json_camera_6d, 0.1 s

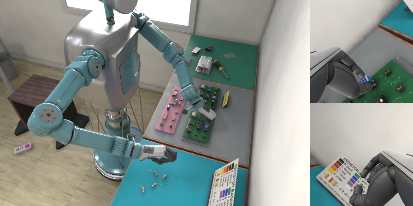R 62 241 966, 61 62 49, 78 -34 -53, 10, tips 17 29 107, 18 65 108, 6 43 74. L 271 119 1249, 5 70 71, -94 -20 27, 3, tips 15 -35 124, 16 -60 125, 7 -45 63. Base. Camera 1020, 0 -70 -72
{"right": {"position": [0.062, 0.241, 0.966], "rotation": [0.165, -0.705, 0.690, 0.776, -0.339, -0.532], "gripper": 0.010, "thumb": [0.017, 0.029, 0.107], "index": [0.018, 0.065, 0.108], "middle": [0.006, 0.043, 0.074]}, "left": {"position": [0.271, 0.119, 1.249], "rotation": [-0.332, 0.680, -0.653, -0.942, -0.202, 0.268], "gripper": 0.003, "thumb": [0.015, -0.035, 0.124], "index": [0.016, -0.060, 0.125], "middle": [0.007, -0.045, 0.063]}, "base": [0.000, 0.000, 0.000]}

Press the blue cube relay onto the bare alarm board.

{"right": {"position": [0.062, 0.241, 0.966], "rotation": [0.165, -0.705, 0.690, 0.776, -0.339, -0.532], "gripper": 0.010, "thumb": [0.017, 0.028, 0.107], "index": [0.018, 0.065, 0.108], "middle": [0.006, 0.044, 0.074]}, "left": {"position": [0.273, 0.124, 1.254], "rotation": [-0.331, 0.678, -0.657, -0.942, -0.195, 0.273], "gripper": 0.000, "thumb": [0.016, -0.046, 0.120], "index": [0.017, -0.048, 0.121], "middle": [0.007, -0.045, 0.063]}, "base": [0.000, 0.000, 0.000]}
